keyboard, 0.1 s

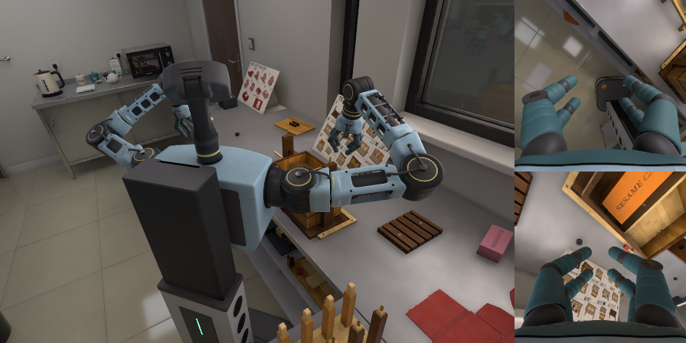R 253 494 877, -7 97 23, -93 -14 34, 22, tips 19 -19 131, 19 19 131, -19 18 131, -19 -19 131. L -306 490 1095, 21 97 12, 91 -15 -37, 61, tips 19 38 131, 19 -39 131, -19 -38 131, -19 38 131. Base. Camera 753, -5 54 84, 100 9 0

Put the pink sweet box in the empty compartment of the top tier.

R> d19 f8 s11 e8 z43 thumb 0 -12 0 index 0 11 0 middle 0 12 0 ring 0 -12 0 L> x1
